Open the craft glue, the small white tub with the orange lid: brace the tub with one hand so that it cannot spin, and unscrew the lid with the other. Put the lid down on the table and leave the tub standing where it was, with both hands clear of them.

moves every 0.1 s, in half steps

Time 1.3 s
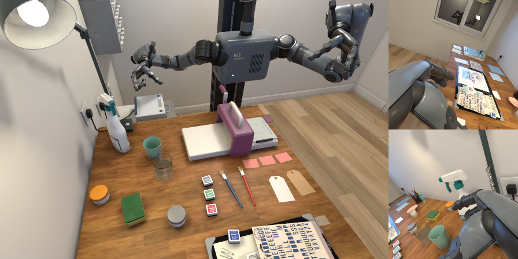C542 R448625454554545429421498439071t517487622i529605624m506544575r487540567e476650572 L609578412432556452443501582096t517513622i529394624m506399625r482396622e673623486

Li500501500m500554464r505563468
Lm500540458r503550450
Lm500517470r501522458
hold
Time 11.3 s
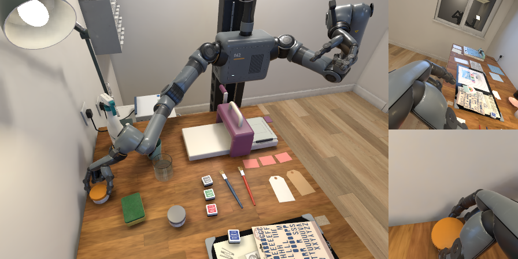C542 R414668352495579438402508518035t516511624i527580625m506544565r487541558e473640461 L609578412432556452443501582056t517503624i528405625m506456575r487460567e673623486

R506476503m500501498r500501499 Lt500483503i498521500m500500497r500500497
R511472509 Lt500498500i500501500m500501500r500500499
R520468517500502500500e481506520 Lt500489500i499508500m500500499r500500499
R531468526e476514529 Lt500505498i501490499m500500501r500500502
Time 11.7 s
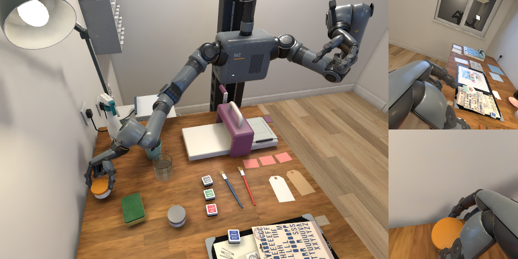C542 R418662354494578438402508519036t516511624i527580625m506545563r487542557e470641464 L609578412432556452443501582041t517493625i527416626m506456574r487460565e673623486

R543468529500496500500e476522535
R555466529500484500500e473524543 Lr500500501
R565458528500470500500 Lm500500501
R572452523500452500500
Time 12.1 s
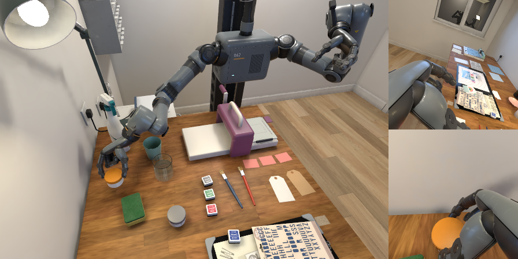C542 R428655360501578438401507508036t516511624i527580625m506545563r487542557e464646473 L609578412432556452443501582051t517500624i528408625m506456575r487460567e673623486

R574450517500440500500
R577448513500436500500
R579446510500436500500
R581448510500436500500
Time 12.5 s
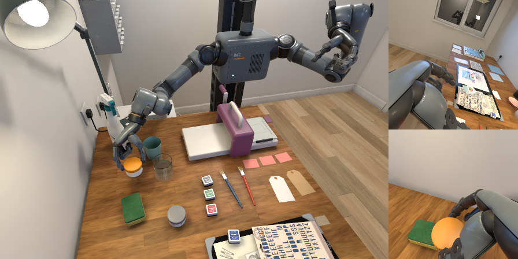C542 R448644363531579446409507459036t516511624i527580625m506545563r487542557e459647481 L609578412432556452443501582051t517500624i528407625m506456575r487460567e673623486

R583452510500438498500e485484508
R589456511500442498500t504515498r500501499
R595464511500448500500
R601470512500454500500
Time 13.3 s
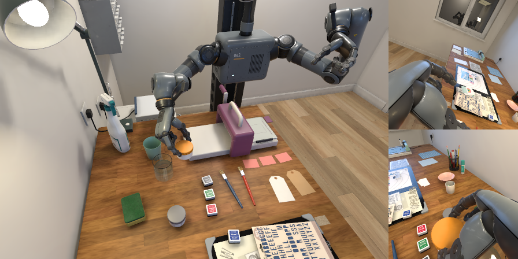C542 R492631370555579474449507414036t517511623i527580625m506545563r486543556e460645478 L609581409430551450441499581052t517500624i528407625m506456575r487460567e673626487

R610478523500504498500e512500483 L488550462490494529500
R608480527500516498500 L479568455487496539500
R607478529500522500500 L469582454487500545500e464610528
R609478529500524500500 L458592461487506545500e453616537
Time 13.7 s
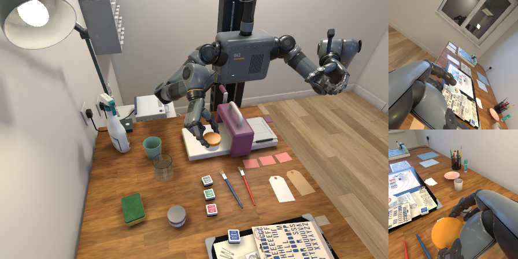C542 R512627375553579468441507420036t517511623i527580625m506545563r486543556e464644473 L604593401421529446441490580052t517500624i528407625m506456575r487460567e668644491

R609478529500524500500 L449594470487512545500e448608544
R607480529500524500500 L440594481487518541500e448596548
R607480529500524498500 L433592486488522537500e448578544
R609478529500526498500 L431588486488522533500
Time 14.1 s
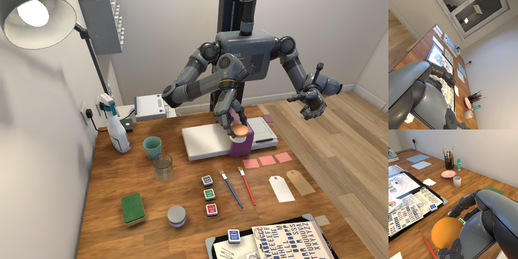C542 R538623382545578457425508434036t517511623i527580625m506545563r486543556e474641461 L589614395410495457459482589052t517500624i528407625m506456575r487460567e657664500

R607478529502524500500 L433580486489520527500
R600480526502520500500e567452446 L445568485490514519500
R582482522500518500500e525412459 L458552485490510513500
R553488514500512500500e501410474 L471536486491506507500
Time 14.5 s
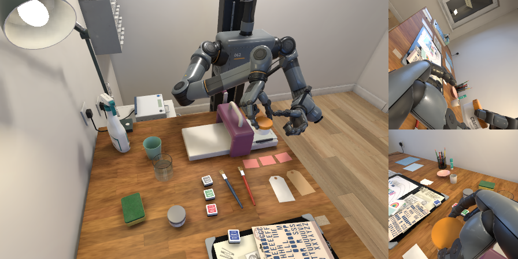C542 R558619387537578451416507447036t517511623i527580625m506545563r486543556e488630449 L578627392407481468470484594052t517500624i528407625m506456575r487460567e652669503

R529492510500508498500e500438486 L483522490
R514496504e501470494 L493510493
hold
R500500500502498500500
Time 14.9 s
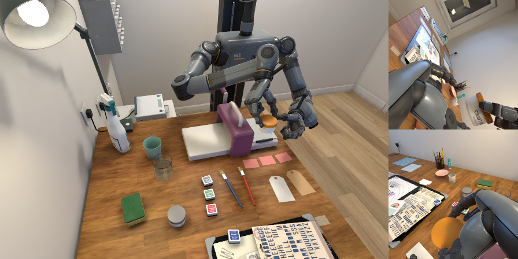C542 R560618388537578450414508449036t517511623i527580625m506545563r486543556e488621447 L577629391407480468471485594052t517500624i528407625m506456575r487460567e652669502

L500498502
hold
hold
Rt502519498i499482497r500500501 L494498499t500498500i500503500
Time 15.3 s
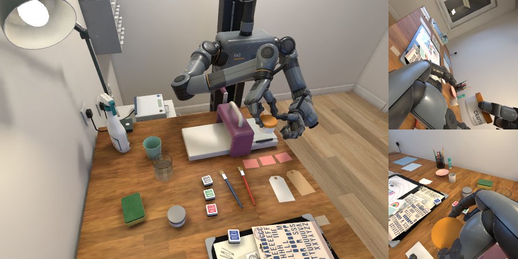C542 R560618388537579451415508448036t517511623i527580625m506545563r486543556e488621447 L577629391407480468471485594051t517500624i528407625m506456575r487460567e652669502

Rt503530495i498472493m500499501 L488498497t500497500i500505500
Rt503535493i497467491 L479494491t500486500i499516500m500500497r500500498
Rt504536492i497466490 L471492488t500501500i500501500m500500499r500500499
Rt506536492m500501499 L463490486t500503499i501495500m500500501r500500501
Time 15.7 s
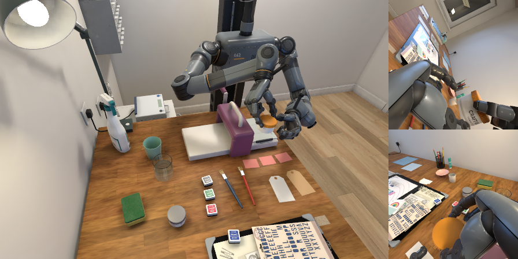C542 R560618388537579451415508448034t513512623i527579625m506544564r486543557e488621447 L571627389407480468471485594042t517494624i527415625m506456574r487460566e649669499

Ri497466490r500500499 L460490483t500503499i501495500r500500501
L462490483m500500501
L467492486i500501500
L477494491
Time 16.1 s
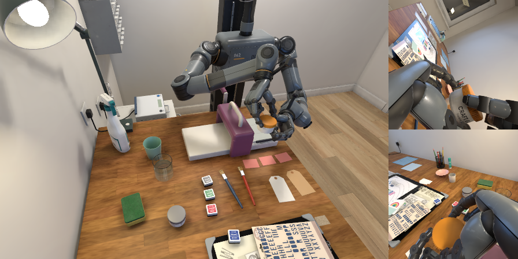C542 R560618388537579451415508448034t514512623i527580625m506545563r486543556e488621447 L564626386407480468471485594044t517495623i527412625m506456575r487460567e642668495

Rt509536492 L487496494
L494498497
hold
hold
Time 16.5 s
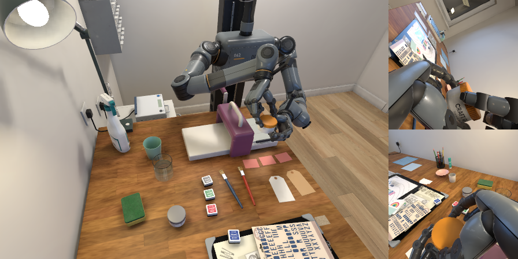C542 R560618388537579451415508448035t516512624i527580625m506545563r486543556e488621447 L562625385407480468471485594044t517495623i527412625m506456575r487460567e640668493

Lt500497500i500503500
Lt500495500i500505500
Lt500495500i500505500
Lt500496500i500505500
Lt500501500i500505500
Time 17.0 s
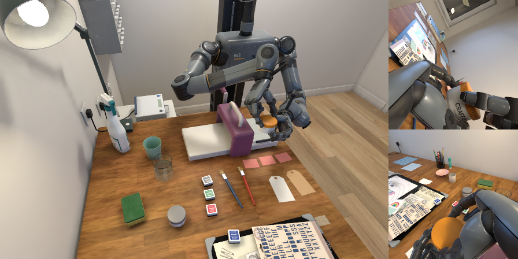C542 R560618388537579451415508448035t516512624i527580625m506545563r486543556e488621447 L562625385407480468471485594037t517491623i527418625m506456575r487460567e640668494

Li500505500
Li500505500
Li500505500
Lt500494500i500505499
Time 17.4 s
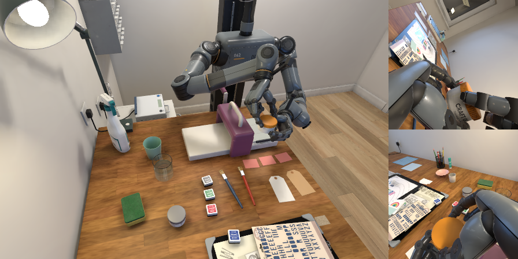C542 R560618388537579451415508448035t516512624i527580625m506545563r486543556e488621447 L563625385407480468471485594036t517493623i526423625m506456575r487460567e640668494

Lt501480499i499517497m500500497r500500498
Lt502468495i498528492r500500497
Lt503465493i497532489m500500497r500500497
Lt504464492i497534488m500500497r500500497
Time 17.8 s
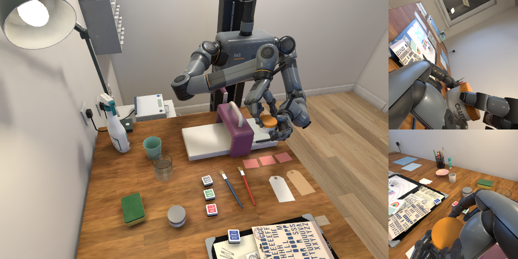C542 R560618388537579451415508448035t516512624i527580625m506545563r486543556e488622447 L563625385407480468471485594032t515489623i526424625m506456572r487460564e640668493

Lm500500497r500500497
Lm500500497r500500497
Lt506465492m500500497r500500497
hold
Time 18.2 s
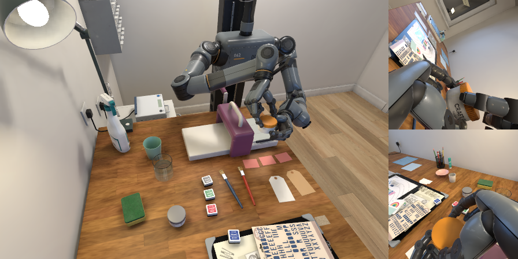C542 R560618388537579451415508448035t516512624i527580625m506545563r486543556e488622447 L563625385407480468471485594031t514488623i526424625m506456568r487460560e640668493

Lt507465492m500500497r500499497
R498498500500496500500
R498498500500490500500e479490508 Lm500500497
R498498500498482500500e464480514 Lm500499498r500499499
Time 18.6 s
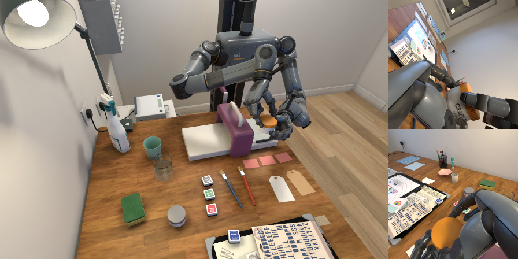C542 R560618388539579452417508444035t517511624i527580625m506545563r486543556e486621447 L563625385408480468470485594032t515489623i526424625m506456564r487459557e640668494

R496496500498472500500
R494498497500458500500
R495498493500446500500e441502535
R495496491500432498500
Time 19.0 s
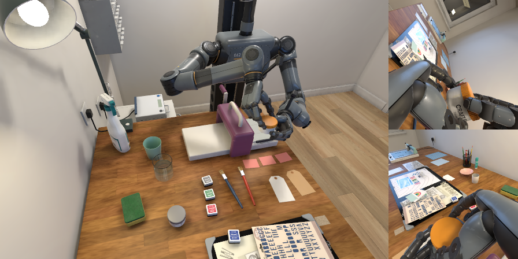C542 R560619387552579468439507421035t520511624i527579625m506545563r486543556e476620453 L563625385408480467469485594032t515489624i526425625m506455564r487458557e640668494

R495494491500422498500 L498498504
R497494490498416498500
R497496488498412498500
R500496486498412498500
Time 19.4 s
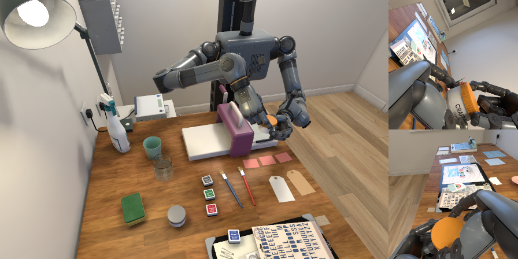C542 R559618386561579504497508400035t517511624i527579625m506545563r486543556e467621460 L562625385408480468470485594032t515489624i526425625m506455564r487458557e640668494

R502496486500414498500
R505496489500414500500
R507498489500414500500
R509498489500412498500 Lt507464492r500499500
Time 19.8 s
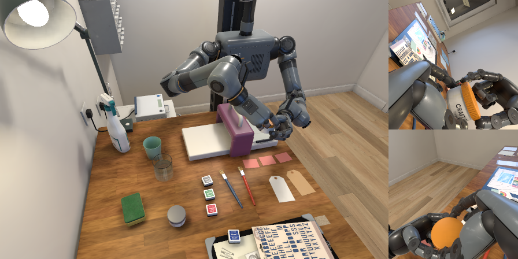C542 R560618385550579536550508414035t517511624i526579625m506545563r486543556e476621453 L562625385408480468470485594032t516489624i526425625m506455564r487458557e640668494

R511498491500414498500
R513498495500422500500
R512498499500432500500
R510498503500450500500
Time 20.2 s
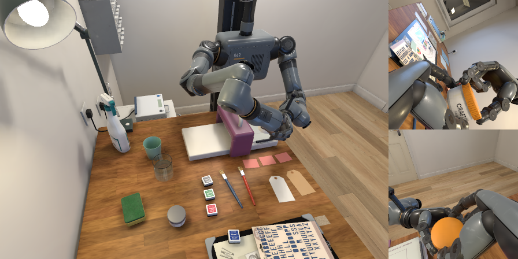C542 R561618384523578558589507454035t517511624i526579625m506545563r486543556e498613443 L563625385408480468470485594033t517489624i526425625m506455564r486457557e640668494

R506498503500468500500
hold
R502498502
R502500502500498502500
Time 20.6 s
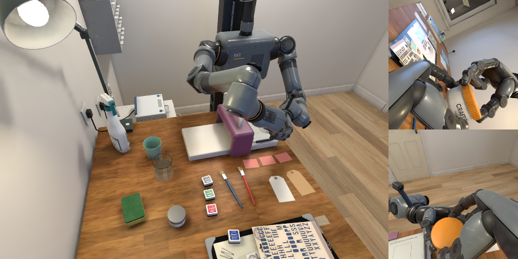C542 R561618384515578560594508467035t517511624i526579625m506545563r486543556e505608441 L563625385407480468470485594032t516489624i526425625m506455564r486457557e640668494

hold
hold
Rt503528495i498474494
Rt501510499i499491499
Rt500499500i500501500
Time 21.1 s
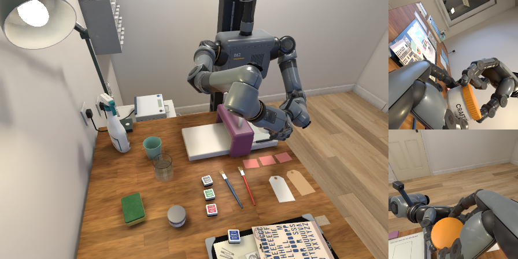C542 R561618384514579560594508468036t517511624i527580625m506545563r486543556e506608441 L562625385407480468470485594032t516489624i526425625m506455564r486457557e640668494

Rt500499500i500501500
Rt500499500i500502500
Rt500499500i500502500
Rt501495500i501505500m500499502r500499502
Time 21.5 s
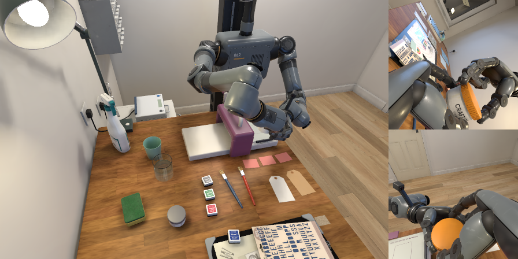C542 R561618384514579560594508468040t517507624i527583625m506545563r486543556e506608441 L562625385407480468471485594032t516489624i526425625m506455564r486457557e640668494

Rt501492499i501508500m500499506r500499505
R500500500t500495500i501505500m500498507r500499505
Rt499499500m500499507r500499505
R500498500500502500500t499499500i500503500m500500505r500499505
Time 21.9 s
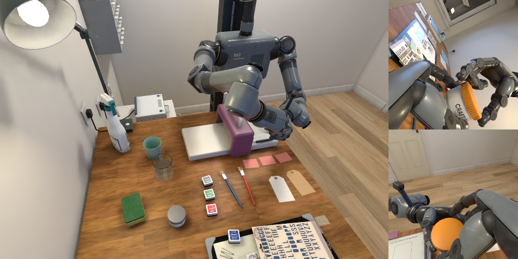C542 R561618384514579560594508468048t517502623i527589625m506543572r487541563e506608441 L562625385407480468471485594032t516489624i526425625m506455564r486457557e640668494

R498498502498508500500t500498500i501504500m500501504r500499505
R496496502494518501500
R492494503489536505500
R491490505487552507500
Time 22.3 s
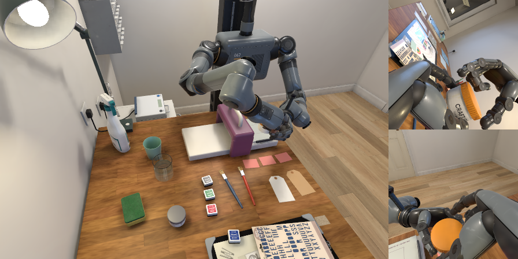C542 R561617384523582552586508449052t517500623i528593625m506544574r487540567e497613443 L563625385407480468471485594032t516489624i526425625m506455564r486457557e640668494

R493486507485564510500
R495484509482572512500e406506541
R497486512484574514500e418492543
R498488514486576516500e448482528
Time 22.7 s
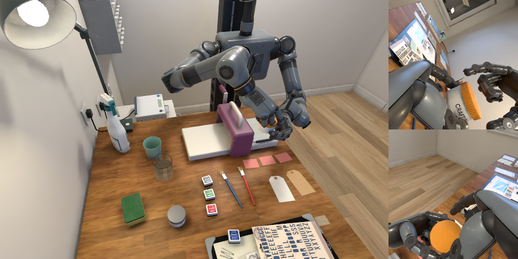C542 R560615385535590525547506412053t517500623i528593625m506544575r487540567e478615451 L562625386407480468471485594032t516489624i526425625m506455564r486457557e640668494

R501488512489576521500
R503488510491576521500
R505486509495576522500
R505486507499576522500
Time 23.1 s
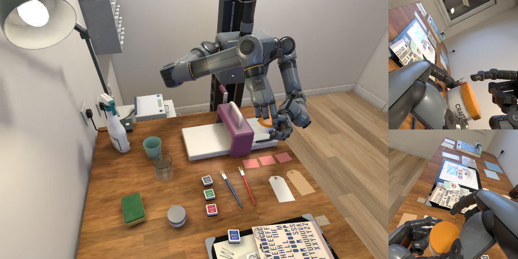C542 R560612386528596501491503400053t517500623i528593625m506544575r487540567e477609452 L562625386407480468471485594032t516489624i526425625m506455564r486457557e640668493

R509488505501576524500e569452466
R512490503503576525500e572430472
R512488503505568523500e575416481
R508488501508558519500e567420492
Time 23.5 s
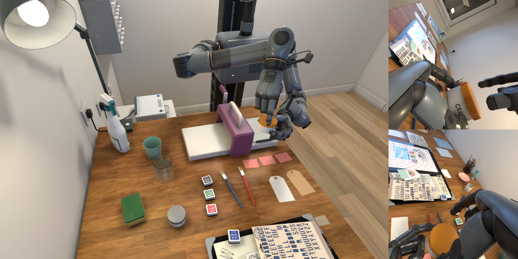C542 R561610386510599493442500419053t517500623i528593625m506544575r487540567e491596446 L563625385407480468471485594032t516489624i526425625m506455564r486457557e640668494

R506492501507542513500e553440498
R502494500503526506500e534464500
R500496500502512502500 Lt508464492i497533489
hold
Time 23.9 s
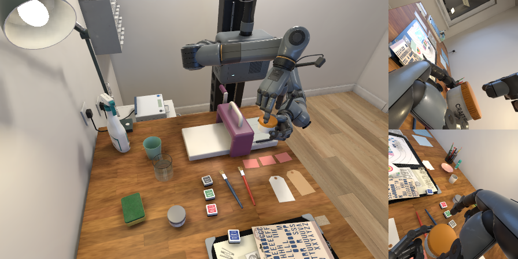C542 R561609386504600494429499430053t517500623i528593625m506544575r487540567e498587446 L562625385407480468471485594033t517489624i526425625m506455564r486457557e640668494

hold
R500500500500500500500
hold
Rt500498500i500502500m500500504
Rt500495500i501507500m500505523
